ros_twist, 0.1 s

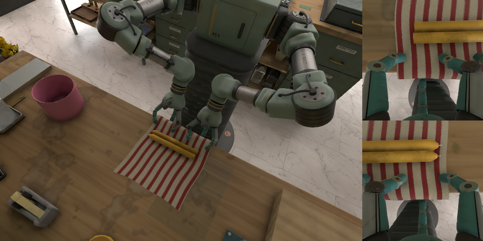R 450 -69 905, 50 0 -87, -44 -86 -25, 77, tips 0 -46 147, 41 23 146, -40 23 147. L 450 87 907, 50 -1 -87, 43 -87 25, 76, tips 0 46 146, 40 -23 146, -40 -23 147. Base. Camera 850 154 1619, -52 -21 -83, -47 88 7

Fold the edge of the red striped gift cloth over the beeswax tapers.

right_twist: {linear: {x: 0.038, y: 0.005, z: 0.025}, angular: {x: 0.00, y: 0.00, z: 0.00}}
right_gripper: {position: 0.076}
right_thumb: {thumb_x: 0.000, thumb_y: 0.000, thumb_z: 0.000}
right_index: {index_x: 0.000, index_y: 0.000, index_z: 0.000}
right_middle: {middle_x: 0.000, middle_y: 0.000, middle_z: 0.000}
left_twist: {linear: {x: 0.040, y: 0.000, z: 0.016}, angular: {x: 0.00, y: 0.00, z: 0.00}}
left_gripper: {position: 0.077}
left_thumb: {thumb_x: 0.000, thumb_y: 0.000, thumb_z: 0.000}
left_index: {index_x: 0.000, index_y: 0.000, index_z: 0.000}
left_middle: {middle_x: 0.000, middle_y: 0.000, middle_z: 0.000}
cmd_vel: {linear: {x: 0.000, y: 0.000}, angular: {z: 0.00}}
